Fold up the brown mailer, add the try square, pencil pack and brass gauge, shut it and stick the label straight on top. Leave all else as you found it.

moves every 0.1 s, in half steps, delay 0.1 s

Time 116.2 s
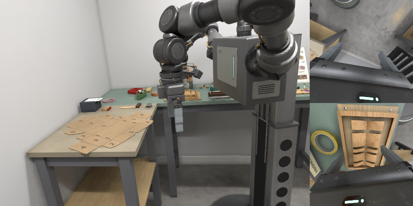C517 R547598663500600500511500401110e598493659 L510565409500600500511500401110e560484374

hold
R500494500 L500494500
R500480500e500480500 L500480500e500482500
R500462500e500464500 L500462500e500464500
R500452500e500454500 L500454500e500454500
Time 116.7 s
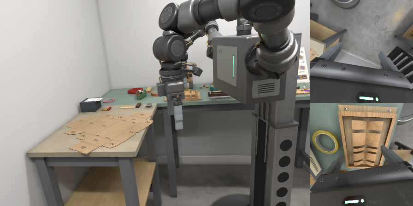C517 R547594663500600500511500401110e598489659 L510561409500600500511500401110e560480374

R501454498e500456500 L502456501e500454500
R500464500e497460501 L500464500e498460499
R500482500e497478501 L500480500e498478499
Le498494499
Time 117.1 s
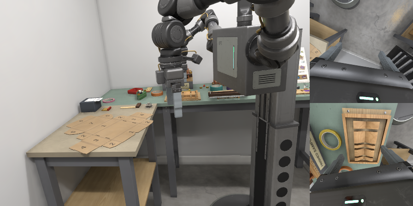C517 R547586663500600500511500401110e597481659 L510554409500600500511500401110e559472374

hold
hold
hold
hold
R495502496497498501500
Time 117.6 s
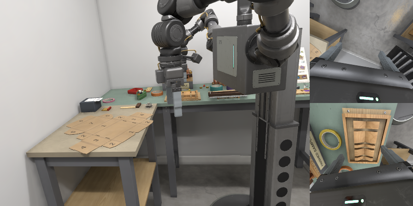C517 R547587663500600500511500401110e597481659 L510554409500600500511500401110e559472374

R488510487494494504500
R477516475491490507500
R464522462488486511500e499534515 L500500500
R452526449484480516500e498548518
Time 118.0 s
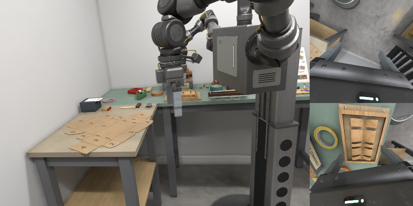C517 R544589659496600495516496401110e597485661 L510554409500600500511500401110e559472374

R440530435478474520500e491558520
R430528421477468524500e483562519
R418524408476464528500e476568519
R406516391474458533500e467574516
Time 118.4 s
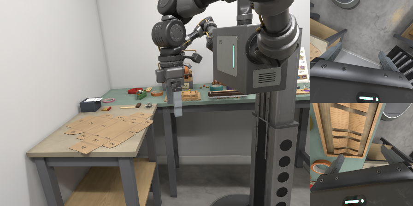C517 R530595645484596478537485408110e594498665 L510554409500600500511500401110e559472374

R401508377473454535500e453580513
R397498363472450537500e440580513
R397492352474446540500e421580507
R408488351479444537500e406572495
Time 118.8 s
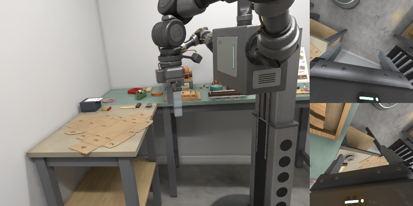C517 R507596615473582450573484434110e581515668 L510554409500600500511500401110e559472374

R419490349484442535500e393568484
R435490352490442530500e384554475
R447494359493442525500e373540462
R458496365500442523500e369522450
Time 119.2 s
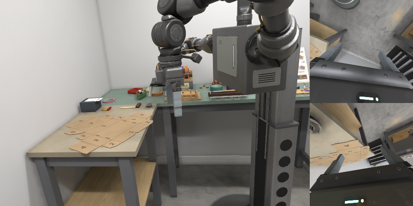C517 R494594587479572434594497467110e557527662 L510554409500600500511500401110e559472374

R466498372505440523500e373514439
R474498379509440522500e372496428
R479500389514440522500e380484418
R484498401517440523500e383472411
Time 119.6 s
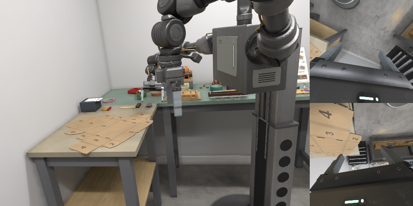C517 R486594559499574433598515516110e530527648 L510554409500600500511500401110e559472374

R485498414522442522500e394460404
R486498430526444522500e403454401
R485494440526446522500e419446398
R485494450526448522500e434442399
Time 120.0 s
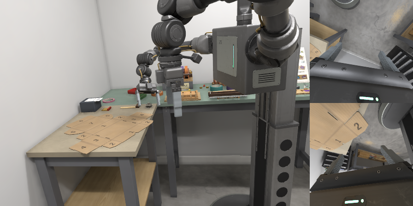C517 R483594544511584447582522552110e510517627 L510554409500600500511500401110e560473374

R482490460529452521500e444438394
R481484468529456521500e456436400
R481482474529458521500e468440404
R479480480528462518500e476444409
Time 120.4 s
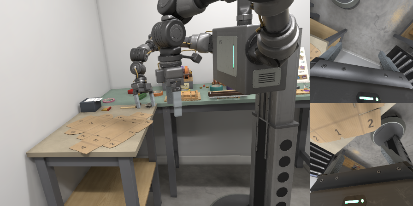C517 R480592536512594469556519581110e501505606 L510554409500600500511500401110e559472374

R479478486526468516500e485446416
R480478491523472514500e492450425
R482480492521476514500
R485480495517480512500
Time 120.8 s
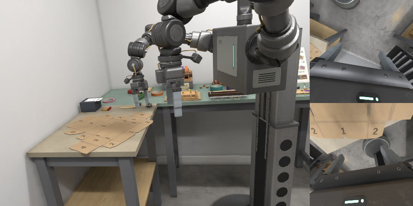C517 R475587533506599489534508594110e498495590 L510554409500600500511500401110e559472374

R487482495514484509500
R490486499511488506500
R494492498507492505500
R496496499
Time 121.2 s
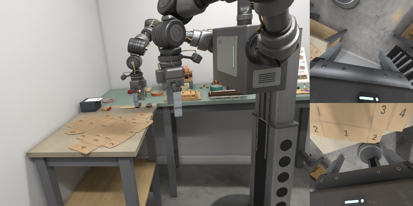C517 R473584532501600499523501597110e499490584 L510554409500600500511500401110e559472374

R500498500502500501500
hold
R500500500
hold
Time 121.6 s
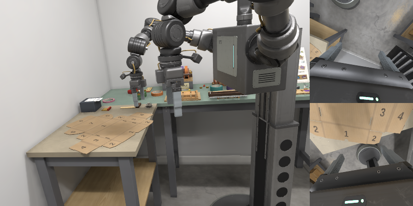C517 R472583532500600500522500597110e499490583 L510554409500600500511500401110e559472374

B501500499
B508500491
B520500476
R495502502 L493502502 B534499459
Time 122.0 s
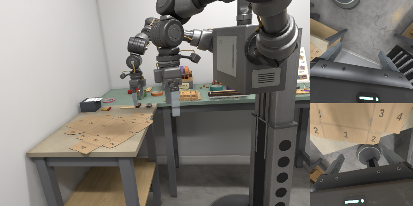C517 R471582536500600500525500597110e497490586 L505553411499600500508500400110e552472375

R489508507 L485504506 B545498445
B553497436
B556497434
B556497434
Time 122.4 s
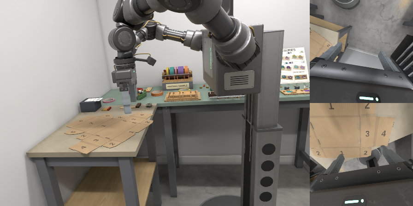C517 R454584562500600500543500590110e491490606 L464554433500600500490500401110e505472388

B551497440
B543498449
B532498463
B518499479
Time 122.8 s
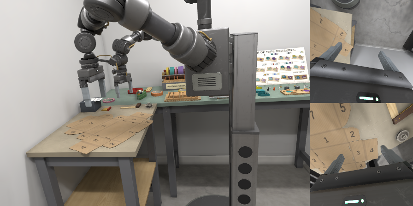C517 R445584586501600500556500583110e489490623 L435554457501600500474500403110e469472406

R506494494
L511496491
hold
R501498498
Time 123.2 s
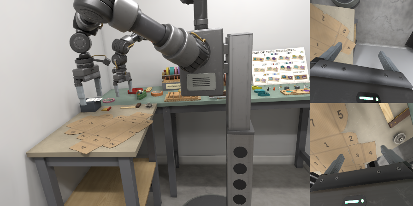C517 R446583586500600500557500582110e488490624 L435554457500600500473500404110e466472407

hold
hold
hold
hold
